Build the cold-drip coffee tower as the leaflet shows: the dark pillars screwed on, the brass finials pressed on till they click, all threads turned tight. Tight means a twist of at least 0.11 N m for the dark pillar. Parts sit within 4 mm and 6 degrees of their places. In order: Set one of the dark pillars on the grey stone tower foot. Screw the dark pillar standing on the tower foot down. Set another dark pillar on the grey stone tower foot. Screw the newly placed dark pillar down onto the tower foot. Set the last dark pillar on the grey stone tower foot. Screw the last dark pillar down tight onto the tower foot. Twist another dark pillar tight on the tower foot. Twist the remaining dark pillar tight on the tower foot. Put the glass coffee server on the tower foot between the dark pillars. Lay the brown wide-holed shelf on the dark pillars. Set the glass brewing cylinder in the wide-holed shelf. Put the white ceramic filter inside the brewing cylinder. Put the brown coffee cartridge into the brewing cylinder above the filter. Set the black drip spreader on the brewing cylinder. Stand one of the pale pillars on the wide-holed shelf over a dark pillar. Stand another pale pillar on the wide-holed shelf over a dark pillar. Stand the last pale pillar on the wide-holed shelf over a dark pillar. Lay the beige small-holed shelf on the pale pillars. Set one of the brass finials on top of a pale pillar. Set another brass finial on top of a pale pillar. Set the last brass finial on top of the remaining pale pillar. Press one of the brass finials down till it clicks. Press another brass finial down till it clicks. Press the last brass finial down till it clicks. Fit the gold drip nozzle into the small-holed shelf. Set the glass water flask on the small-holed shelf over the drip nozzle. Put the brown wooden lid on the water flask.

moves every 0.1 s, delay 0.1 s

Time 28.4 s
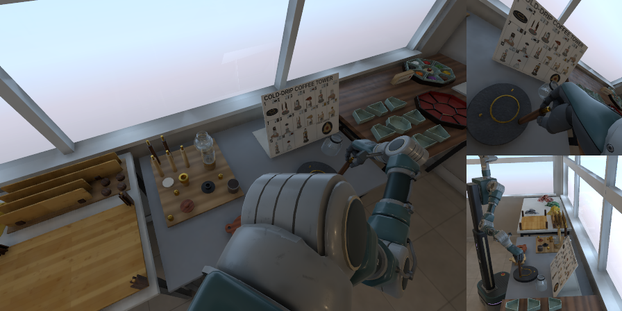C553 R612657364500600502489498599005t514533625i517562626m506545569r490542562l479541556e573616270 E439553

Rt502496500i498505500
Rt501496500
Rt495498500i504503500
Rt489501500i510499500
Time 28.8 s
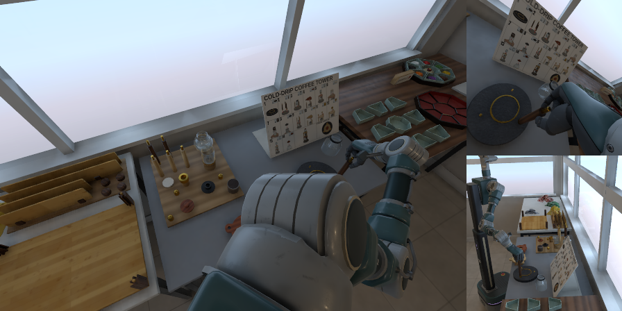C553 R612657364500600502489498599010t516530625i515566626m506545569r490542562l479541556e573616270 E439553

Rt485505500i513495500
Rt489507499i510493499
Rt498510499i503491499
Rt507513498i496488497
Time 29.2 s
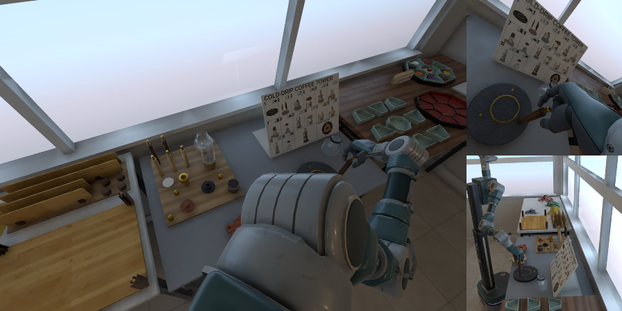C553 R612657364500600502489498599006t502533625i528562626m506545569r490542562l479541556e573616270 E439553

Rt512515498i493485496
Rt513509499i494489496
hold
Rt513509498
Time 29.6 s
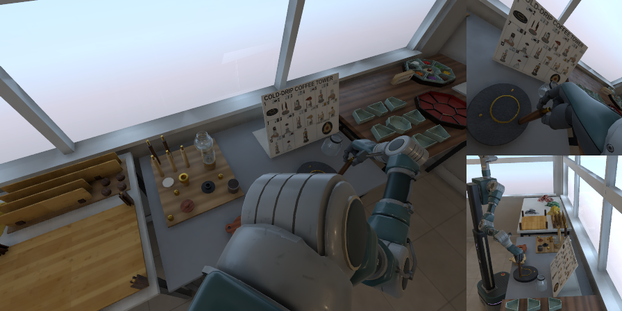C553 R612657364500600502489498599000t504539624i526558626m506545569r490542562l479541556e573616270 E439553

Rt512510496i495489495
Rt512511496
Rt512512495i495488494
Rt511514495i496486495
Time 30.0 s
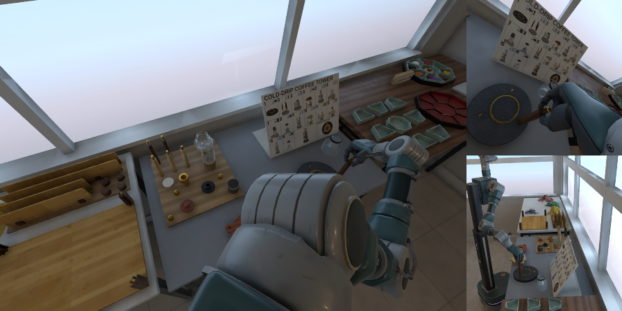C553 R612657364500600502489498599002t508536625i522560626m506545569r490542562l479541556e573616270 E439553

hold
Rt509516494
Rt504499500i498501500
Rt503496500i498504500
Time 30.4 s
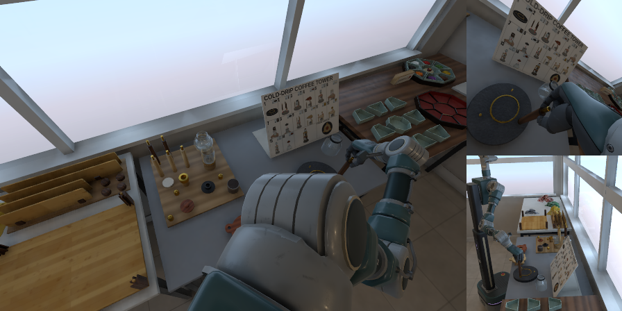C553 R612657364500600502489498599005t514534625i516562626m506545569r490542562l479541556e573616270 E439553

Rt502495500i499505500
Rt498497499i502503499
Rt491500499i508500499
R499500500t486504500i512496500
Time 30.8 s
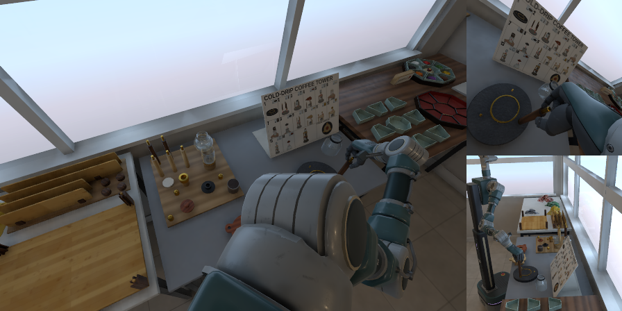C553 R612657364500600502489498599012t516529625i515567626m506545569r490542562l479541556e573616270 E439553

Rt487506500i512494500
Rt494508500i506492500
Rt504512499i498489498
Rt511515498i494486496
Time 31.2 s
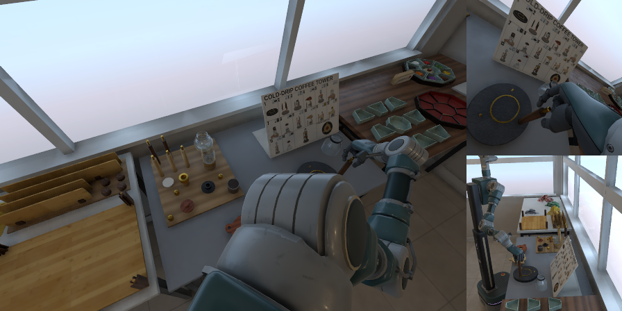C553 R612657364500600502489498599004t501534624i529561625m506545569r490542562l479541556e573616270 E439553

Rt514510499i494489496
hold
Rt512509498i495490496
Rt512510497
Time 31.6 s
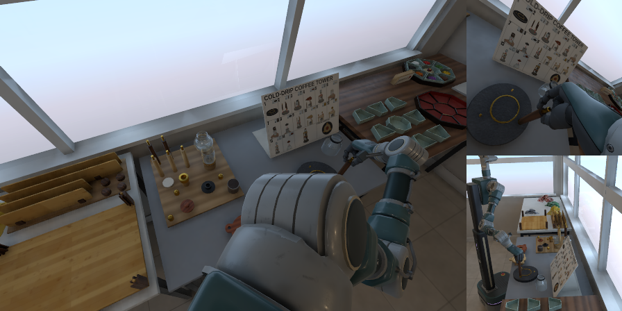C553 R612657364500600502489498599000t505538625i526558625m506545569r490542562l479541556e573616270 E439553

Rt512511496i495488495
Rt512513495i495487495
Rt512514495i495487495
Rt511515494
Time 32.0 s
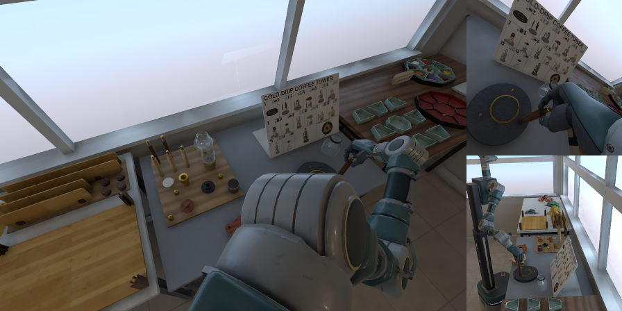C553 R612657364500600502489498599003t509535625i522560626m506545569r490542562l479541556e573616270 E439553

hold
Rt504500500i497501500
Rt503498500i498503500
Rt503496500i498505500
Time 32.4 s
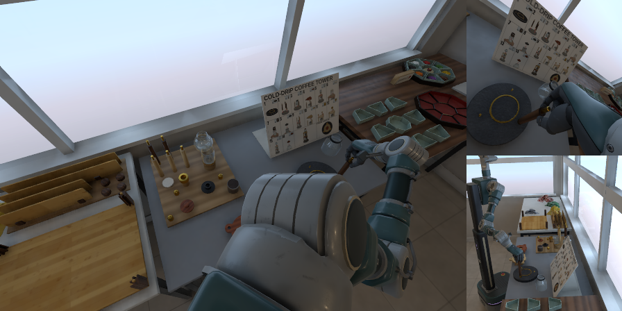C553 R612657364500600502489498599006t514533625i517562626m506545569r490542562l479541556e573616270 E439553

Rt500497499i500504499
Rt494498499i506502499
Rt488502500i511498500
Rt486506500i513494500
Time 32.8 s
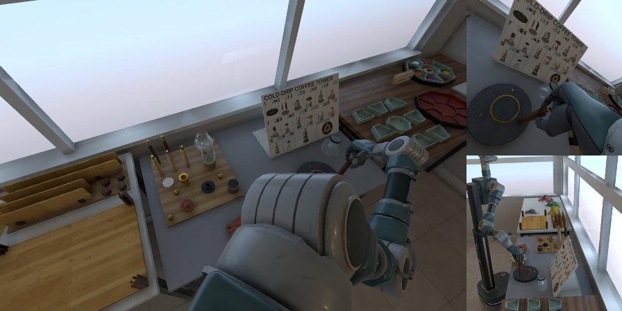C553 R612657364500600502489498599012t515529624i517567625m506545569r490542562l479541556e573616270 E439553

Rt490508500i508493500
Rt500510500i501490499
Rt509513499i495487497
Rt512514497i493485495
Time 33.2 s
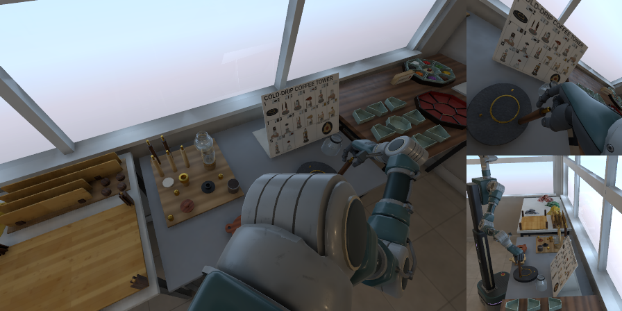C553 R612657364500600502489498599001t502536624i528559625m506545569r490542562l479541556e573616270 E439553

Rt513509498i495489496
Ri495490496
Rt513509498
Rt512511497i494489495
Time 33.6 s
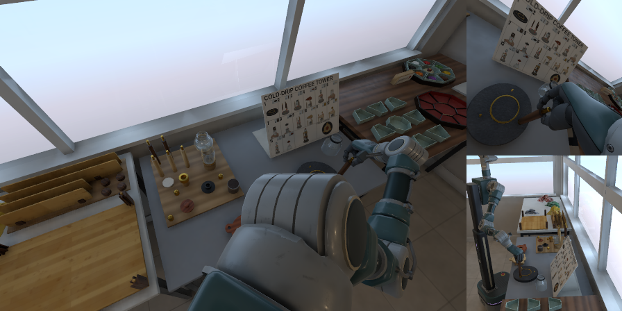C553 R612657364500600502489498599000t505537624i526558625m506545569r490542562l479541556e573616270 E439553

Rt513512496
Rt512513495i495487495
Rt511515494
Rt510516494i498485495
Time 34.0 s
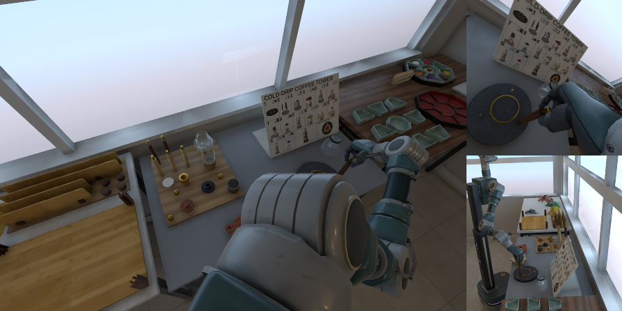C553 R612657364500600502489498599004t510534625i520561626m506545569r490542562l479541556e573616270 E439553

hold
Rt503499500i498502500
Rt502496500i498505500
Rt501496499
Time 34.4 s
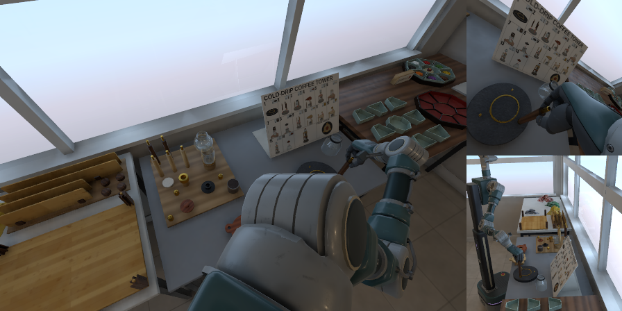C553 R612657364500600502489498599006t515533625i516562626m506545569r490542562l479541556e573616270 E439553

Rt496497499i503503499
Rt490501500i509499500
Rt486505500i513496500
Rt488507500i512494500
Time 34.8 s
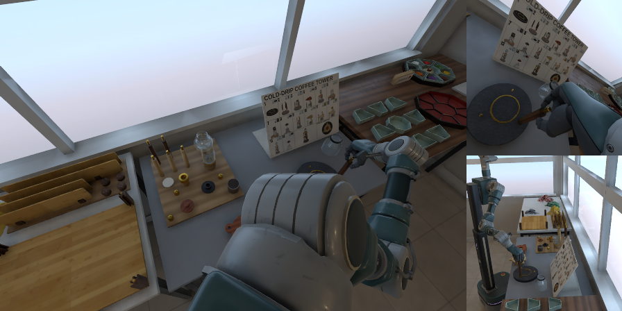C553 R612657364500600502489498599012t512529624i519566625m506545569r490542562l479541556e573616270 E439553

Rt496509500i504492499
Rt505512499i497488497
Rt511515498i493485496
Rt513509499i494489497
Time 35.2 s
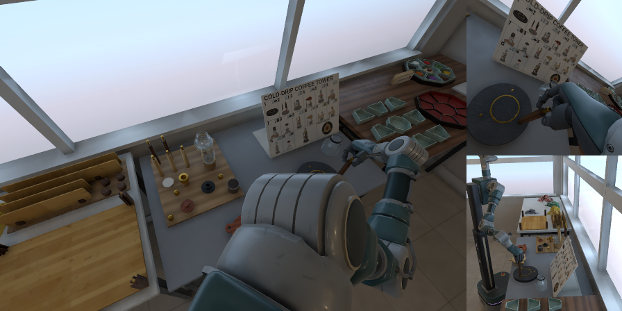C553 R612657364500600502489498599000t503538624i528558625m506545569r490542562l479541556e573616270 E439553

Rt513508498
Rt513509498i495490496
Rt511509497i495489495
Rt511511496
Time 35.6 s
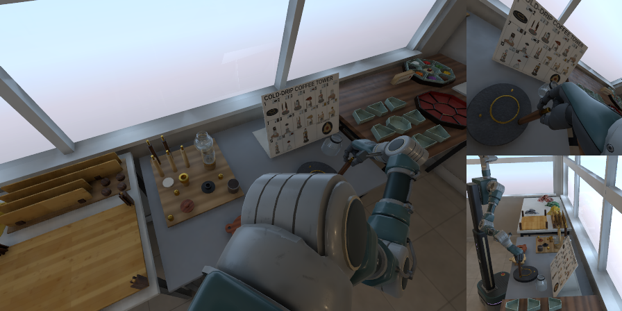C553 R612657364500600502489498599000t507537625i525558626m506545569r490542562l479541556e573616270 E439553

Rt512513495i496488494
Ri496487494
Rt511515494
hold
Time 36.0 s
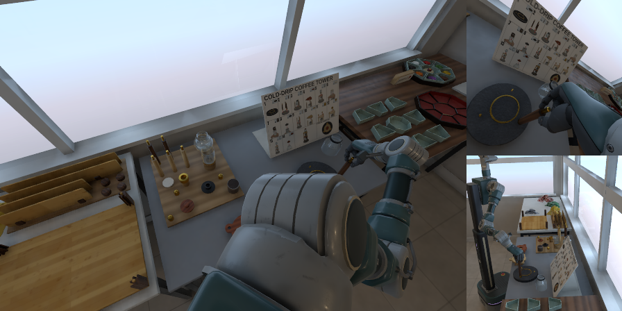C553 R612657364500600502489498599004t511534625i519562625m506545569r490542562l479541556e573616270 E439553

Rt503500499i498500500
Rt502497499i499503500
Rt501495500i499505500
Rt498497500i501503500
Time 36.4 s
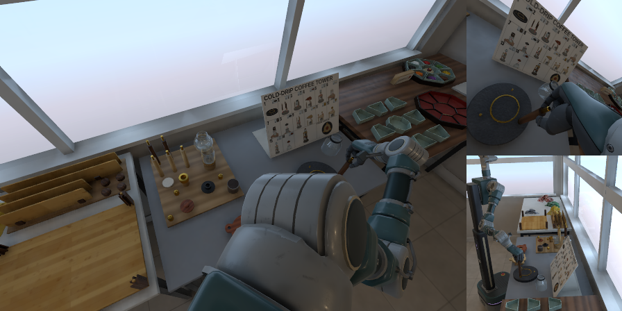C553 R612657364500600502489498599008t516531624i515564625m506545569r490542562l479541556e573616270 E439553

Rt492499500i507501500
Rt487503500i512497500
Rt486507500i512494500
Rt492508500i507493500
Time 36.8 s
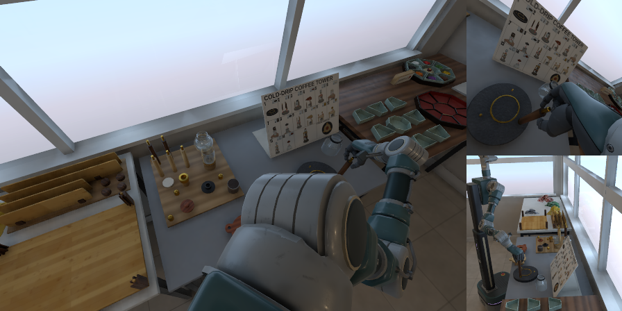C553 R612657364500600502489498599011t509529624i522566625m506545569r490542562l479541556e573616270 E439553

Rt502511499i500490498
Rt510514498i494486496
Rt512514497i493485495
Rt513509499i495490497
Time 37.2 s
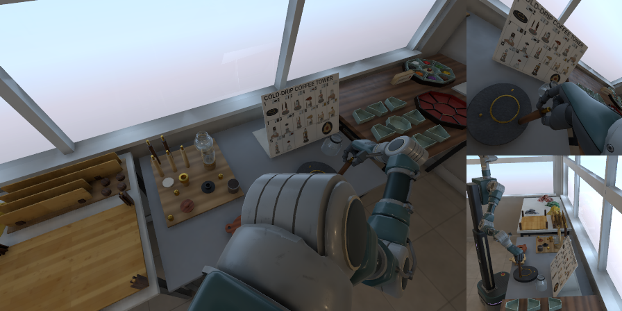C553 R612657364500600502489498599000t503538624i527558625m506545569r490542562l479541556e573616270 E439553

Rt513509498i496490496
Ri495490495
Rt513511496i495489495
Ri495488495
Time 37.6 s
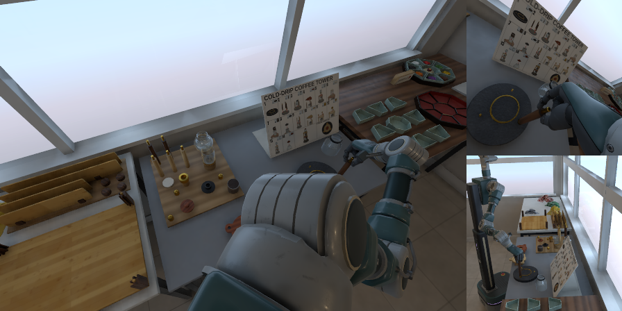C553 R612657364500600502489498599000t506537625i525559625m506545569r490542562l479541556e573616270 E439553

Rt512514495i496487495
Ri496486495
Rt511516494
hold
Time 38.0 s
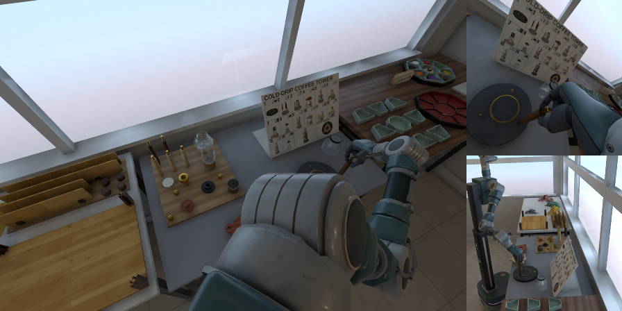C553 R612657364500600502489498599004t511534625i518562625m506545569r490542562l479541556e573616270 E439553

Rt504498500i499502500
Rt503495500i499505500
Rt501495500
Rt495498500i504503500
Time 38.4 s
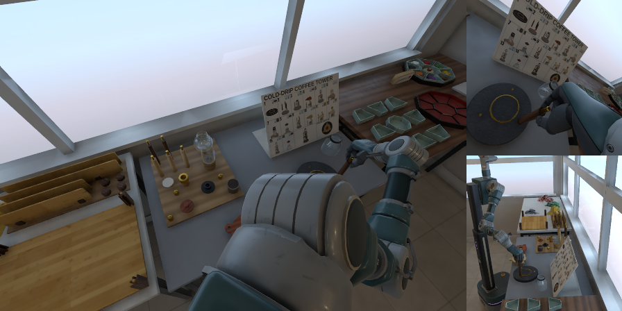C553 R612657364500600502489498599008t516531625i515564626m506545569r490542562l479541556e573616270 E439553

Rt488502500i510499500
Rt485506500i513495500
Rt490507499i510493499
Rt499509499i503491499
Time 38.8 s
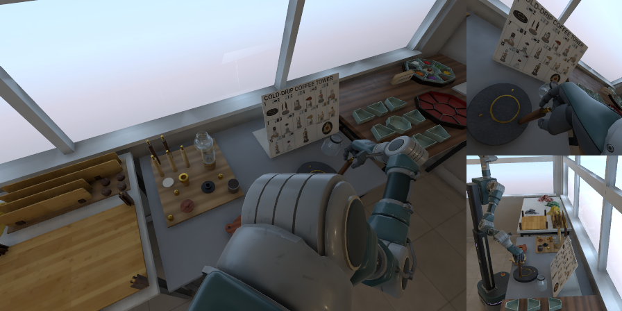C553 R612657364500600502489498599009t506531625i524565626m506545569r490542562l479541556e573616270 E439553

Rt507513498i496488497
Rt511515498i493485496
Rt512509499i494489497
Rt512509498i495490496
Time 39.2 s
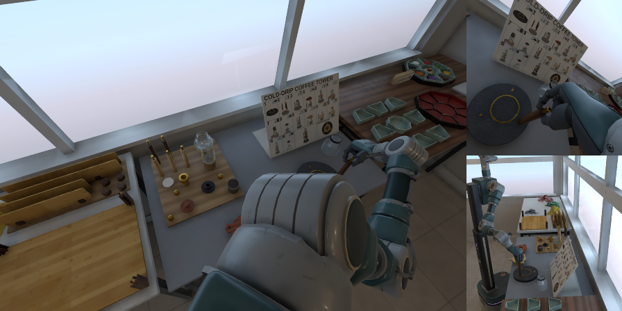C553 R612657364500600502489498599000t504538624i527558625m506545569r490542562l479541556e573616270 E439553

Rt513509497
Ri495489495
Rt512512496i495488495
Rt512514495
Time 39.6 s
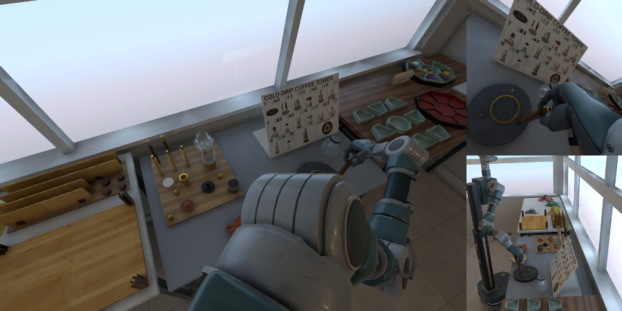C553 R612657364500600502489498599002t507535625i524560626m506545569r490542562l479541556e573616270 E439553

Ri497486494
Rt510516494
Ri499485495
Rt503499500i497501500
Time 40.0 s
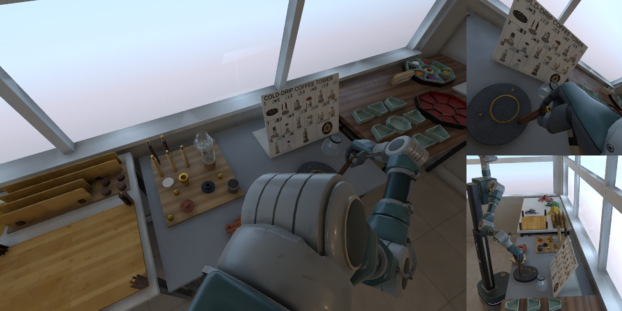C553 R612657364500600502489498599005t513533625i518562625m506545569r490542562l479541556e573616270 E439553

Rt503496500i498504500
Rt502495500i499505500
Rt498497499i502503499
Rt491500500i508500500
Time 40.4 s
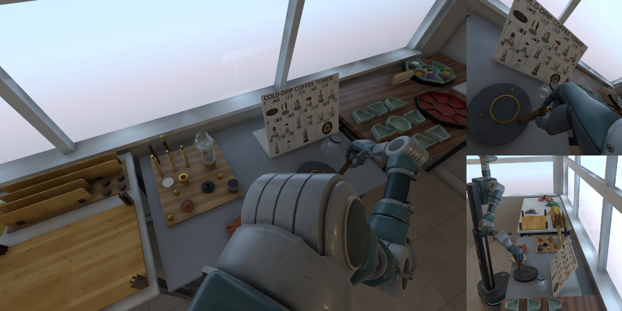C553 R612657364500600502489498599010t516530625i515565625m506545569r490542562l479541556e573616270 E439553

Rt486504500i512496500
Rt487507500i512494500
Rt494509499i505493499
Rt504512499i498489498
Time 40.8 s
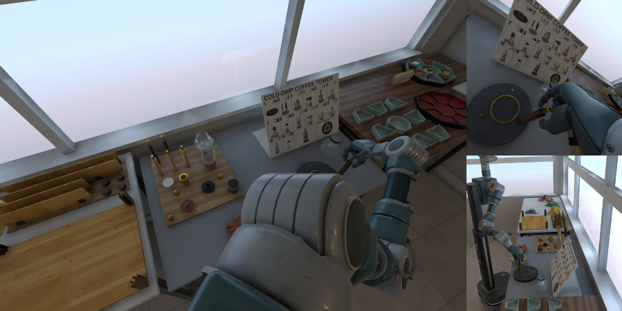C553 R612657364500600502489498599007t503532625i527563625m506545569r490542562l479541556e573616270 E439553

Rt511514498i494486496
Rt513509499i494489497
hold
Rt512509498i495489496
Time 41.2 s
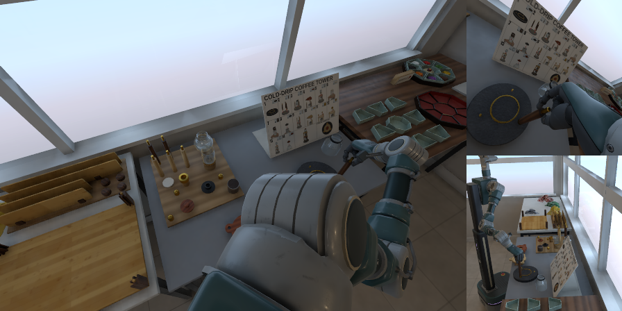C553 R612657364500600502489498599000t504538624i526558625m506545569r490542562l479541556e573616270 E439553

Rt512510497
Rt512512496i495488495
Rt512513495i495487494
R498500499i495487494
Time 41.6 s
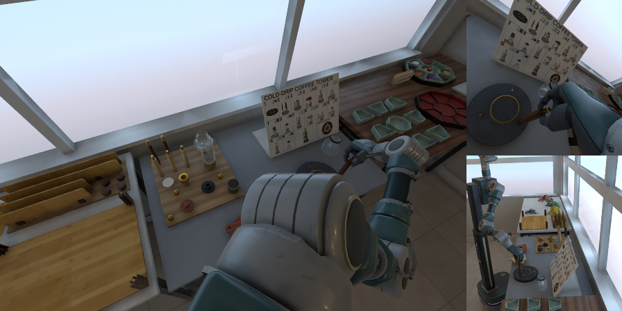C553 R612657364500600502489498599003t508535625i522560626m506545569r490542562l479541556e573616270 E439553

Rt511515494
Rt510516494
Rt505500500i498501500
Rt503498500i498503500
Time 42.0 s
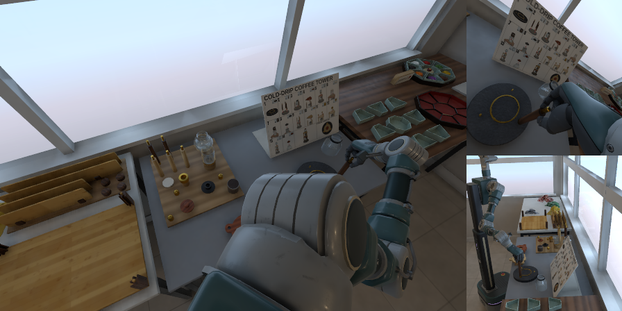C553 R612657364500600502489498599005t514533624i517562625m506545569r490542562l479541556e573616270 E439553

Rt502496500i498505500
Rt500497500i500503500
Rt493498500i505501500
Rt488502500i511498500
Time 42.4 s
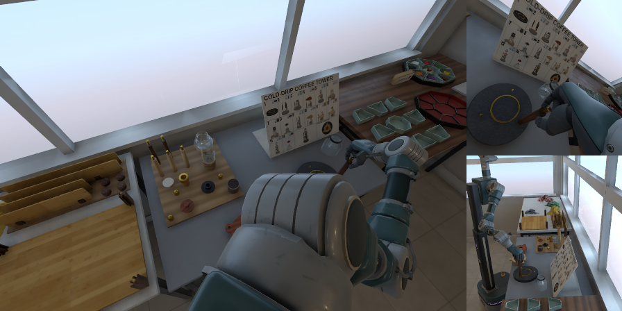C553 R611657364500600502489498599011t516530625i515566625m506545569r490542562l479541556e573616270 E439553

Rt486506500i513494500
Rt491508499i509493499
Rt500510499i501491498
Rt509513498i495487497
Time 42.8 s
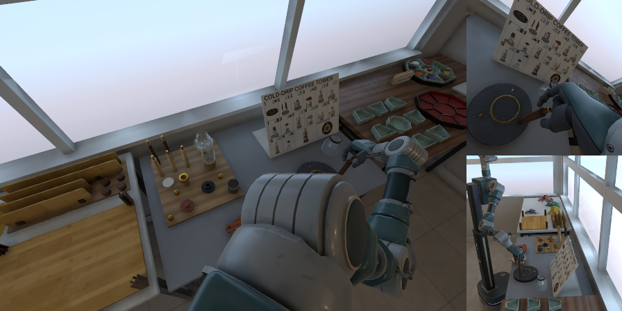C553 R611657364500600502489498599005t502533625i529562625m506545569r490542562l479541556e573616270 E439553

Rt512514498i493485496
Rt513509499i495490497
Rt512509498i495490496
Rt513510497i495490495
